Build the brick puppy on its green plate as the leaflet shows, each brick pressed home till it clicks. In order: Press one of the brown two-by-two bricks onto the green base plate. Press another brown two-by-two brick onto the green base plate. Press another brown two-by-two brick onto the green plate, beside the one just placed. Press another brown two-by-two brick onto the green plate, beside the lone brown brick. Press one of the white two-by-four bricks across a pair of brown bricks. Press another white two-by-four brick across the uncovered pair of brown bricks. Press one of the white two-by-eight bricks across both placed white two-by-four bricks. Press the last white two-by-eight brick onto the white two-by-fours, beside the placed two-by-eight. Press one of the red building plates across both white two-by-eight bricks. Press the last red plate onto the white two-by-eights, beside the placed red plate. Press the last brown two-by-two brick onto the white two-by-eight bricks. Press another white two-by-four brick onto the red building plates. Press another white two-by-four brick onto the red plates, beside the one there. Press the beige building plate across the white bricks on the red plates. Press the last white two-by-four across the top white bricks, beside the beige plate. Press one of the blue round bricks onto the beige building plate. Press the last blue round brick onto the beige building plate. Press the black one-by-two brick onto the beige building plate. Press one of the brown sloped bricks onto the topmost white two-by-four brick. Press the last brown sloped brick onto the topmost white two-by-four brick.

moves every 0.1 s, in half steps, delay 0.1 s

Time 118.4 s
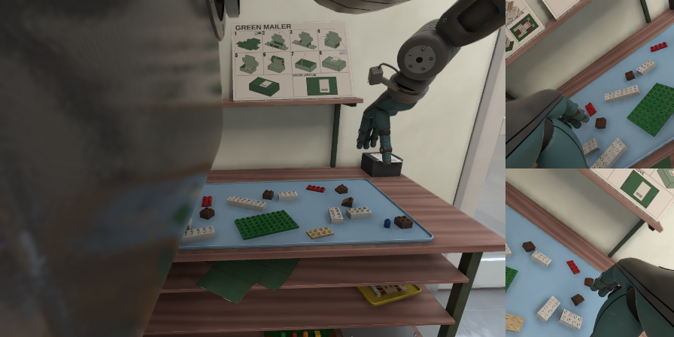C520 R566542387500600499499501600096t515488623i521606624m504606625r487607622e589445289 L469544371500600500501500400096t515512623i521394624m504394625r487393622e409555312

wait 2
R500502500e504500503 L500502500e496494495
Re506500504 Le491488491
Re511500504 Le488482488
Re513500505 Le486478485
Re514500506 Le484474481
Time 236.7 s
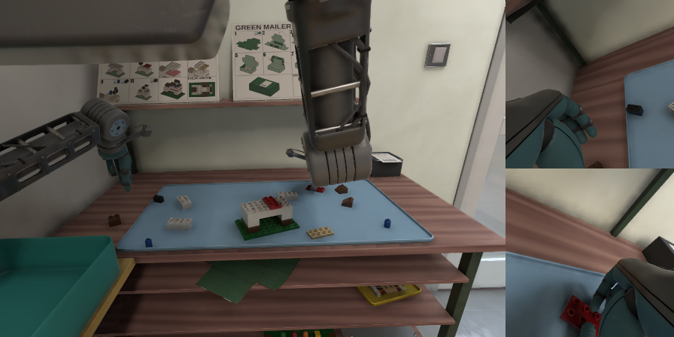C520 R556599463500600500549500587008t518530607i518562608m507543570r490540562e533532353 L409569417500600500548500412043t515482624i524424626m506424625r490460566e377538316

R500494500m500500497r500500497
R500486500t500502499i501497499m500500497r500501498
R502474499500502500500m500501498
R499462498m500501500r500501500
R490448485500506500500i500497499m500500501r500500501
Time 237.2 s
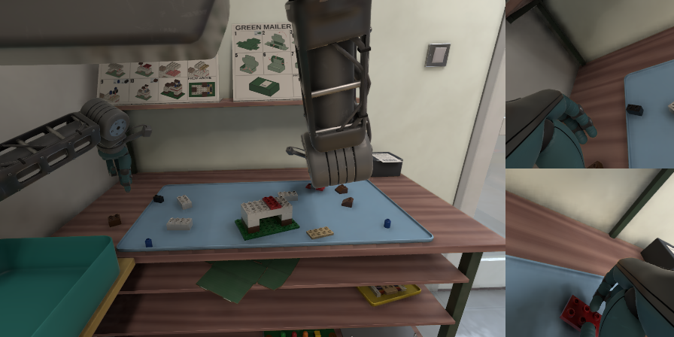C520 R556597462500600500549500587008t518530607i518562608m507544566r490541559e533533352 L409569417500600500548500412043t515482624i524424626m506424625r490460566e377538316

R477440467500514500500m500500502
R457444439500524500500e491518440
R445454418498532501500e500516427
R439462405498536501500e501514424
R436466404501538502500t500503498i501496498m500500499e499510429
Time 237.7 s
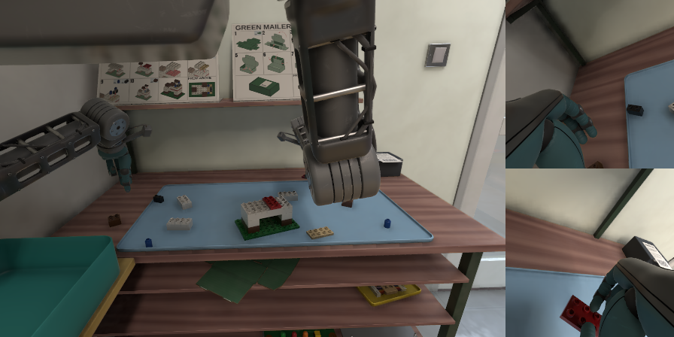C520 R547582449500600500564500576008t518530607i518562608m507544568r490541560e532537337 L409569417500600500548500412043t515482624i524424626m506424625r490460566e377538316

R431470404500538500500i501495498r500501499e503506437
R433474403498538501500t500504498m500500498e502502444
R434482401498540501500m500500498r500501498e501500451
R435490403498540501500e490502452
R439498412498534501500e492500461
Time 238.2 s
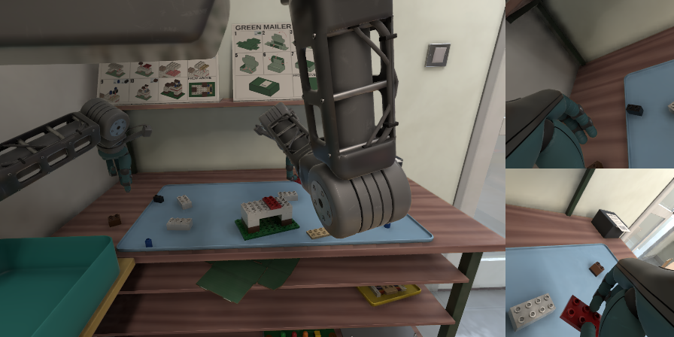C520 R532576428499600501584500554008t518531607i518562608m507544566r490542558e532537325 L409569417500600500548500412043t515482624i524424626m506424625r490460566e377538316

R448504425498530501500e490500469
R462512445499522498500e490500476
R473518462499516498500e495500485
R486518480e510498497
R497514493498504501500e518496505
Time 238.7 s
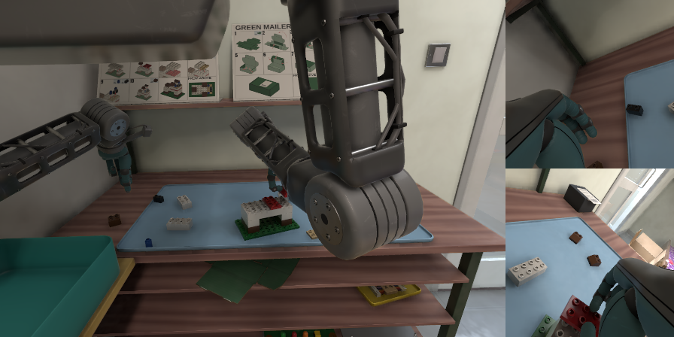C520 R520578410500600501595500532008t518531607i518562608m507544565r490542558e530537317 L409569417500600500548500412043t515482624i524424626m506424625r490460566e377538316

R502508499e513498505
hold
hold
hold
hold
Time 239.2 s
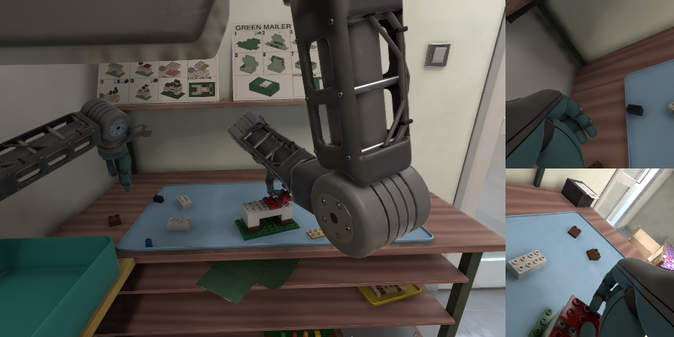C520 R520579410500600500595500531008t518531607i518562608m507544565r490542558e532537318 L409569417500600500548500412043t515482624i524424626m506424625r490460566e377538316

R498506501500496500500
R497512499500492500500
R496514497
R498510496
R497508499
R497506499
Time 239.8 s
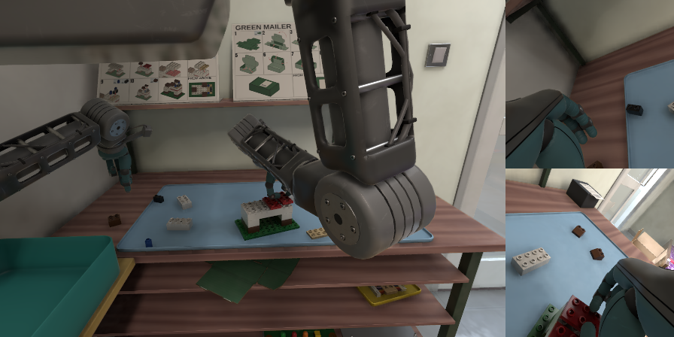C520 R519581410500600500594500534008t518531607i518562608m507544565r490542558e532537317 L409569417500600500548500412043t515482624i524424626m506424625r490460566e377538316

R497504499
R497504499
R500504500
R501502502
R498502501500502500500
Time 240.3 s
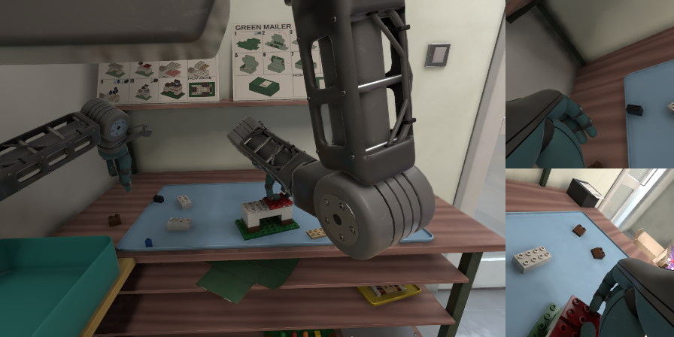C520 R519582410500600500594500534008t518531607i518562608m507544565r490542558e532537317 L409569417500600500548500412043t515482624i524424626m506424625r490460566e377538316

R496502500
R498502496500498500500
R503502496500496500500
R502502499
R498502505500504500500
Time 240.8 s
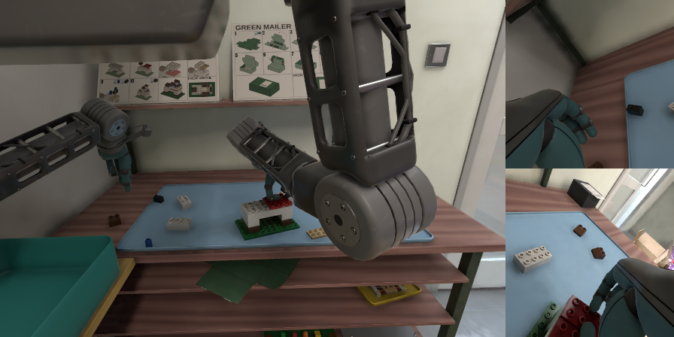C520 R519582409500600500594500535008t518530607i518562608m507544565r490542558e532537316 L409569417500600500548500412043t515482624i524424626m506424625r490460566e377538316

R496502502500502500500
R498502496500496500500
R500502496500496500500
R502502499500500500500
hold
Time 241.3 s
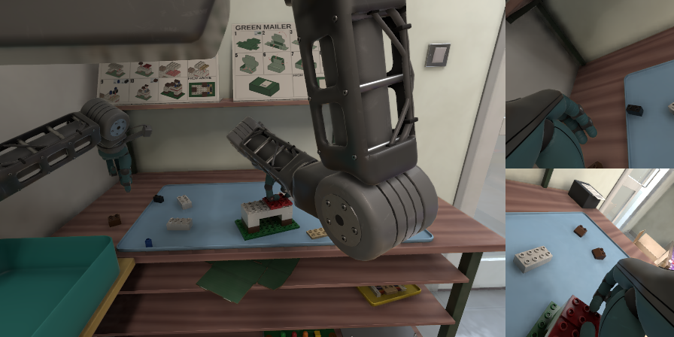C520 R519582409500600501594500535008t518531607i518562608m507544565r490542558e532537316 L409569417500600500548500412043t515482624i524424626m506424625r490460566e377538316

R501502502500502500500
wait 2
R500504500t500502499i501497499
R501510497t501500500i500499500
R499514494t500501500
R501516493t500501500
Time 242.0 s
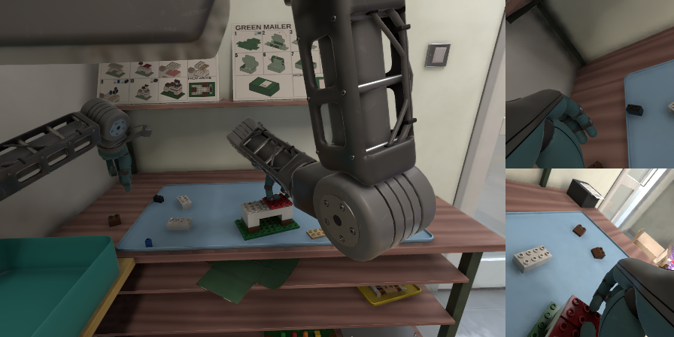C520 R519582409500600501594500535008t518531606i518562607m507544565r490542558e532537316 L409569418500600500548500412043t515482624i524424626m506424625r490460566e377538316

R500520491i500499500
R500520491t500500501
R500520491t500501500i500499500m500499509r500498509
R502520490t500503499i500497499m500499508r500498508
Rt500506498i501494498m500500503r500499503
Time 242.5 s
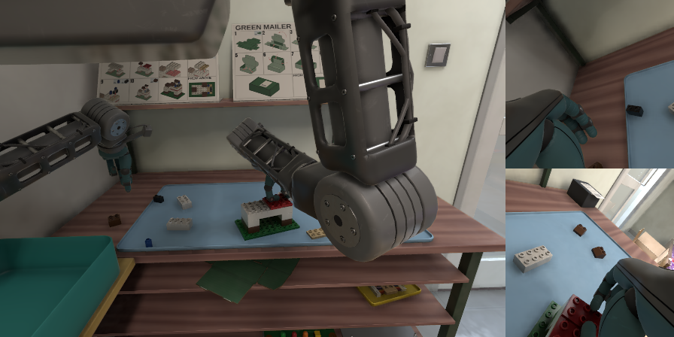C520 R518583409499600502594500535007t518531605i518563607m507543570r490541563e532537315 L409569418500600500548500412043t515482624i524424626m506424625r490460566e377538316

R502520490t500508498i501492498m500500497r500500497
hold
R502518490t500506498i501494498
R502512495t500502499i500498499m500500501r500500501
R503504501t500499500i500501500m500500502r500500502
R502498504
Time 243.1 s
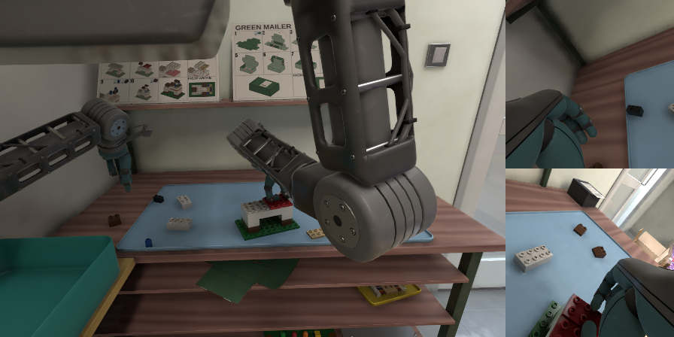C520 R518583409499600501594500535007t518532605i518564607m507543570r490540562e532537316 L409569418500600500548500412043t515482624i524424626m506424625r490460566e377538316

R503494505
R503488505
R502484504
Rt500499500
Rt500499501m500501502r500500501
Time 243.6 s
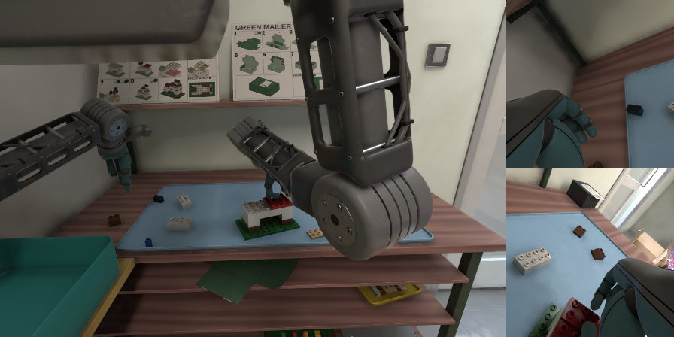C520 R519581410500600501594500534008t518530605i518564607m507543571r490540563e532537317 L409569417500600500548500412043t515482624i524424626m506424625r490460566e377538316

Rt500499501i500500501r500500502
Rm500500502
R500500500
Rt500505500i500495500r500500501
R501500497
R503500496i501495500m499500501
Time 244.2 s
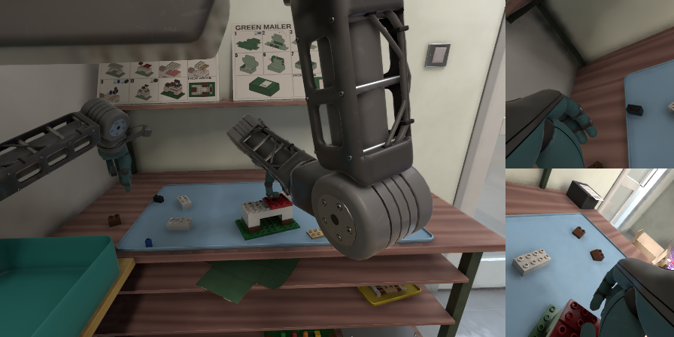C520 R519580410500600501594500534006t518532606i518562608m507543574r490540566e532537317 L409569417500600500548500412043t515482624i524424626m506424625r490460566e377538316

Ri501495500
Rt500501500i501495500
Rt500502500i500495500
Rt500503500i500495500
Rt500503500i500496499
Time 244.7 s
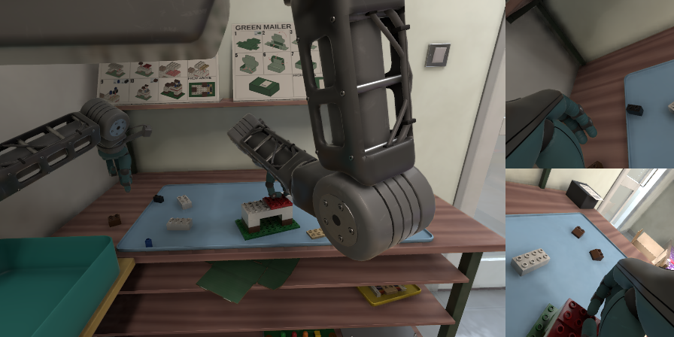C520 R519580409500600501594500534000t518535606i519555608m506543574r490540566e532537316 L409569417500600500548500412043t515482624i524424626m506424625r490460566e377538316

Rt500503500
Rt500503500
R501506497t500504500i500498500
R499510494t500504500
R500514491t500500499i500499499
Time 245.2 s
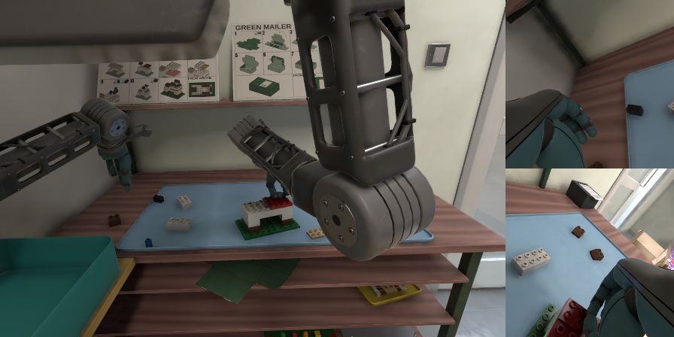C520 R519581409500600501594500534000t518540607i519553608m506543574r490540566e532537316 L409569417500600500548500412043t515482624i524424626m506424625r490460566e377538316

R499514494t500502498i500497498m500501498r500500498
R500516491t500504498i501494497m500500497r500500497
R499518489t501507497i502492496m500500497r500500497
R498520487m500500497r500500497
R497520490m500500497r500500497
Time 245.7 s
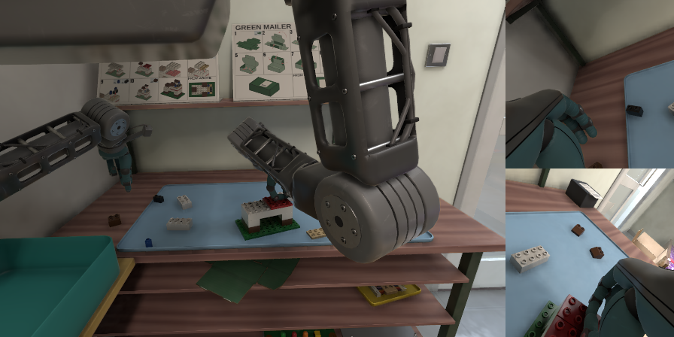C520 R519582408500600502594499534000t518541605i521551606m506543571r490540563e532536315 L409569418500600500548500412043t515482624i524424626m506424625r490460566e377538316

Ri499494498m501500497r500500497
R497518493m501500497r500500497
Rm500500497r500501497
Rm500500497
Rm500500497r500501498
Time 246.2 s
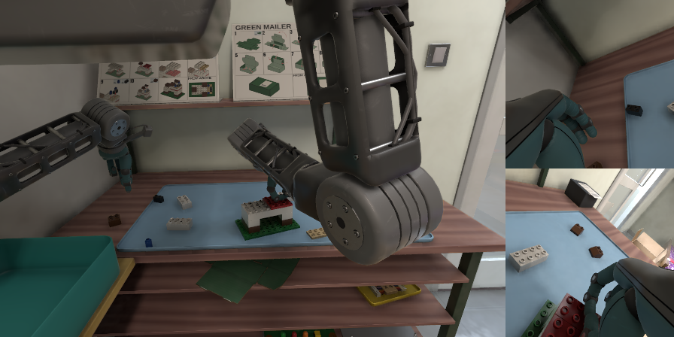C520 R520583408500600502594499534000t518541604i523550605m506543566r490541558e532536314 L409569418500600500548500412043t515482624i524424626m506424625r490460566e377538316

R496514500m500501498
R495504509r500501499
R495496513m500501499
R497490512m500501499r499501499
R501476506t501507497
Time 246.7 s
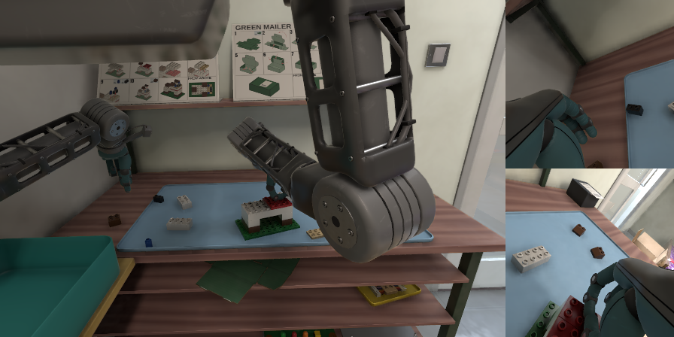C520 R519582410500600501594500534000t518541606i523549607m507545563r490543556e531537316 L409569417500600500548500412043t515482624i524424626m506424625r490460566e377538316

R501458502
R500450500
R498456501t501508496
R500472500
Rt501506497i498496498m500500499r500501499
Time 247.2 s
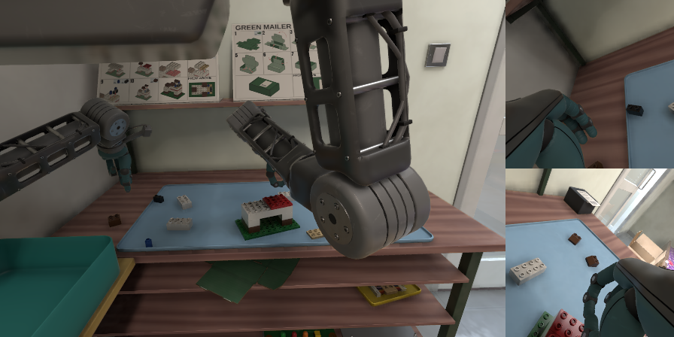C520 R519572410500600501594500534000t517541606i523550607m507545563r489543555e531537318 L409569417500600500548500412043t515482624i524424626m506424625r490460566e377538316

Rt500501499i497500500r500501500
Rm500500502r501499502
Rt500501499m500499504r501498504
R501500502i500499499m500499504 Lt500503500i500497500m500497500
R503500507500492500500t500495501i499506500m500499504r500499503 L497504499500492500500e492500511
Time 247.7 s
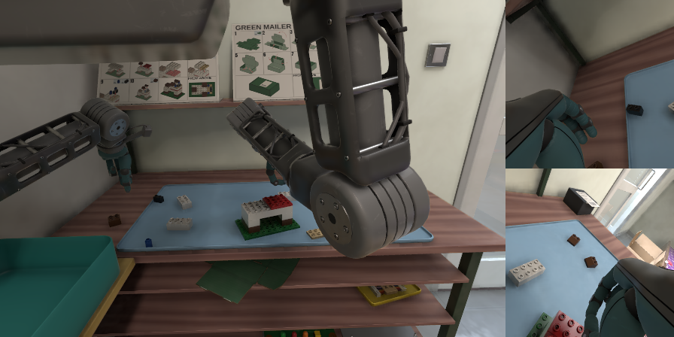C520 R519572410500600501594500534000t517540606i520551608m507544566r490542558e531537318 L409569417500600500548500412044t515483624i524424626m506424625r490460566e377538316

R508498516500484500500t499483503i498519502m500500506r500499505 L493508499500482500500e488498517
R514496529500472500500t499477502i497525501m500500507r500499506 L489512501500468500500e497500521
R518496538500462500500t498481500i497521500m500500506r500499505 L487516500500458500500e503500525
R524496546500454500500i498511499e562482519 L487520500500448500500e507500532
R527494551500448500500t500496499i499503499 L482522500500442500500e515500535
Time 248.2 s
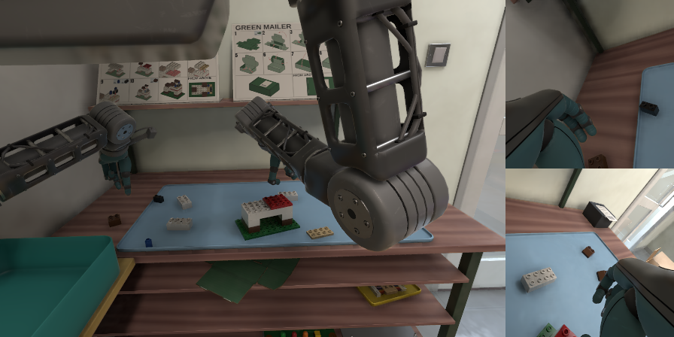C520 R523571417500600500582500557031t515516608i516579609m507544574r490540565e541535320 L406572417500600500571500430048t515485624i524422625m506421625r490460566e377538322

R528494558500444500500t501499500 L480522501500440500500e534504528
R528494558500444500500 L479524499498438501500e551506522
R529494555500444500500 L479524499498438501500e557504521
R529494555500444500500 L479524499500438500500e556500524
R527494556500444500500 L479524499500438500500e552498526
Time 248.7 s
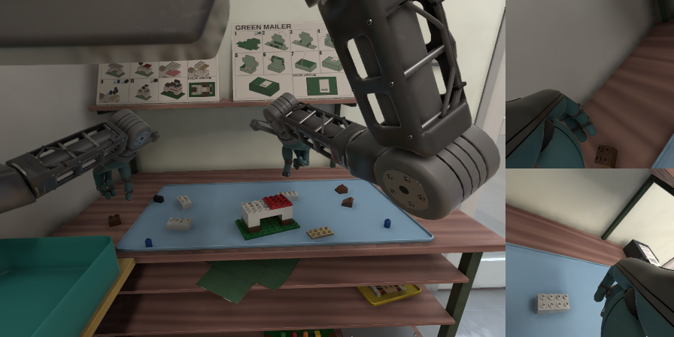C520 R530570431501600499545500589032t516515608i516579608m507544575r490540566e557527326 L401578417501600500597499476048t515485624i524422625m506421625r490460566e388539328

R526494554501446502500 L479524499500438500500e550496529
R524494549501452502500 L480524501498440501500e534494537
R522496541501458502500 L479524499498442501500e510492544
R516498532500468500500 L479522499501446502500e516492537
R512498525500476500500 L482518500501454502500e535492525
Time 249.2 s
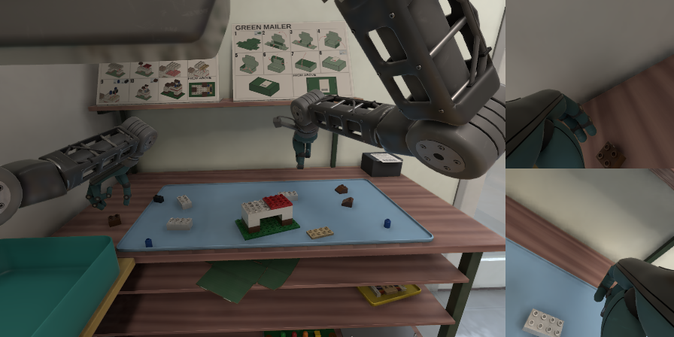C520 R536569443501600500507500600032t516515608i516579608m507544575r490540566e569518334 L396584417500600500596500527048t515485624i524422625m506421625r490460566e395537336

R507498514500484500500 L492516497500464500500e542494518
R505500506 L493514499500472500500e529494515
L493512499500484500500
L494508501500492500500
R500500500500498500500 L500506500
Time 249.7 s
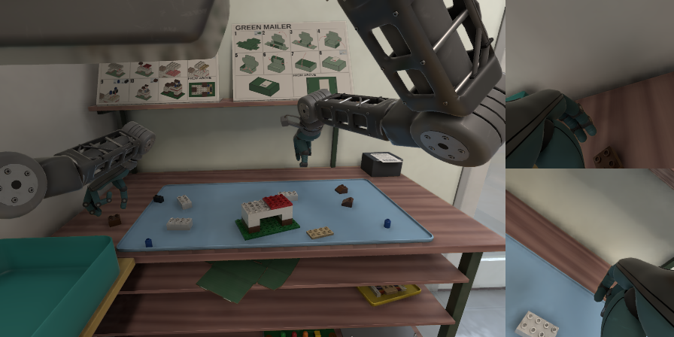C520 R537569445501600500500500600032t516515608i516579608m507544575r490540566e570516336 L394587417500600500588500547048t515485624i524422625m506421625r490460566e402536339

hold
hold
hold
L499506503500498500500e495500507
L502516504498494501500e491498513
L500526504e483498515
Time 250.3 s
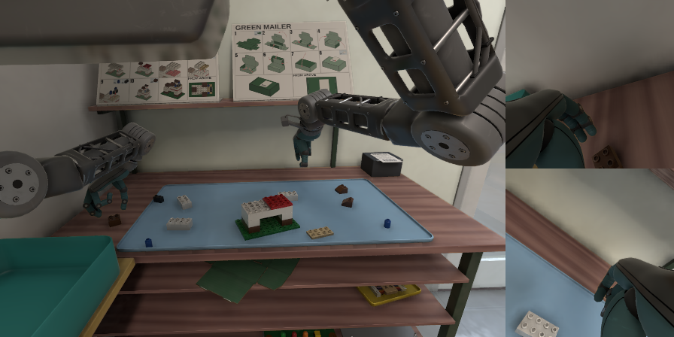C520 R537569445501600500499500600032t516515608i516579608m507544575r490540566e571516336 L394588417501600500588499548048t515485624i524422625m506421625r490460566e401536339

L501532502500496500500e479498512
L500528500e479500508
L500516500e485500505
hold
hold
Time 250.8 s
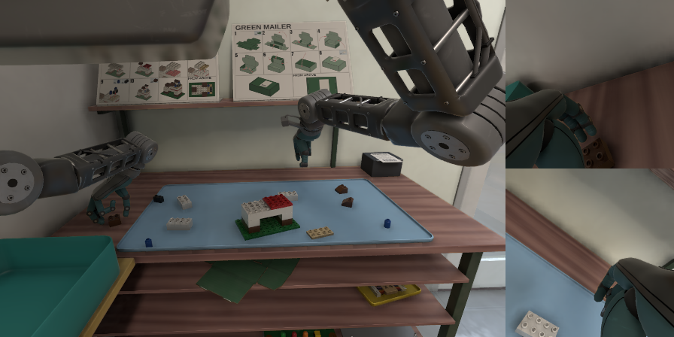C520 R537569445501600500499500600032t516515608i516579608m507544575r490540566e571516336 L394594417500600500586500551048t515485624i524422625m506421625r490460566e397536342

hold
L499504498t500495501i500505500m500505500
L501508497501498502500e490500503
Lt500495500i500505500m500505500
L500502500t500495500i500506500m500505500
Lt500495500i500506500m500505500
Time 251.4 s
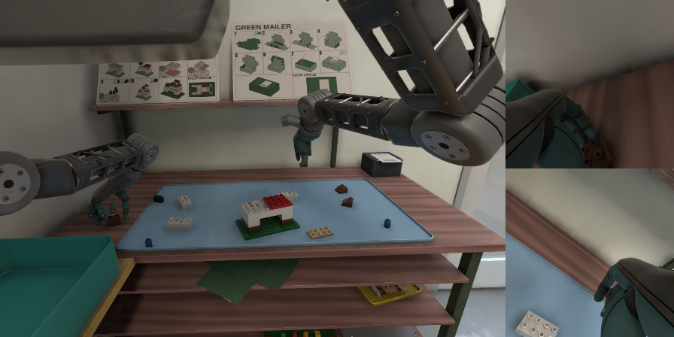C520 R537569445501600500499500600032t516515608i516579608m507544575r490540566e571516336 L395595417499600500586500551038t515480625i524427626m506427625r490460566e396536343

Lt500496500i500506500m500505500
Lt500495500i500506500m500505500
Lt500499500i500501500m500505500
Lt500496499i499502499m500501499
Lt501490497i499504498m500503498r500500498
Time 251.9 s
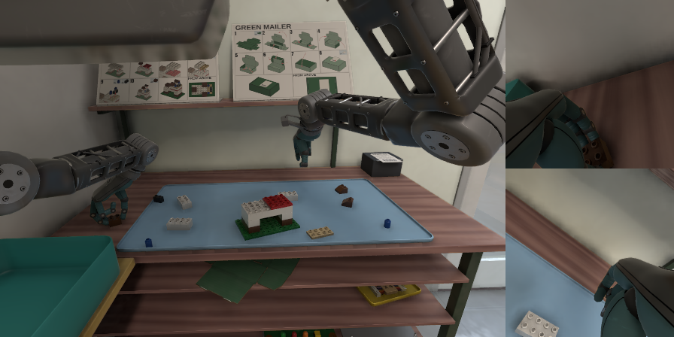C520 R537569445501600500499500600032t516515608i516579608m507544575r490540566e571516336 L394595417499600500586500551029t515477625i524433626m507433626r490460566e396536343

Lt501484496i499507498m500505497r500500497
Lt501484496i499508498m499507498r500500497
Lt501486497r500500497
L500494500r500500497
L500484500r500500497e507500497
